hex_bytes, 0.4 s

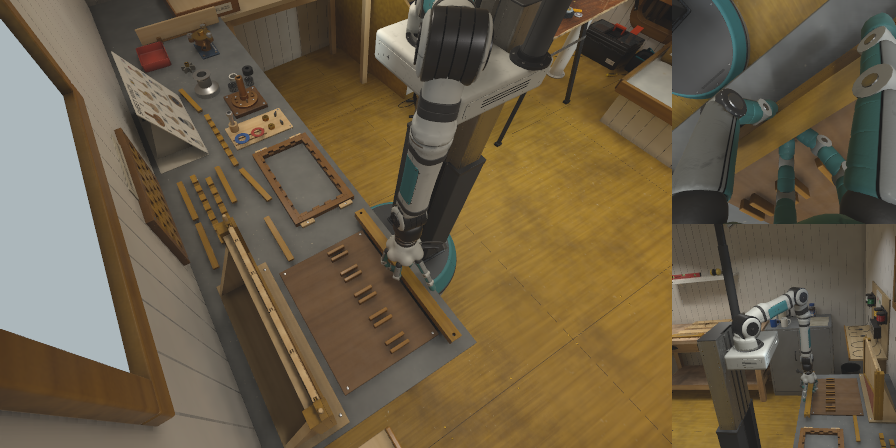R 172 955 451, 5 99 -10, -86 0 -51, 30, tips 0 -24 145, 99 -32 140, 10 20 145, -10 20 144, -99 -32 140. Base. Camera 993, -2 84 54, 100 3 0

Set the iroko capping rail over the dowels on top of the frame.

8749594438008B27FFE808008008007CF8108208247EE80C7D57EB80D85781F823800800800
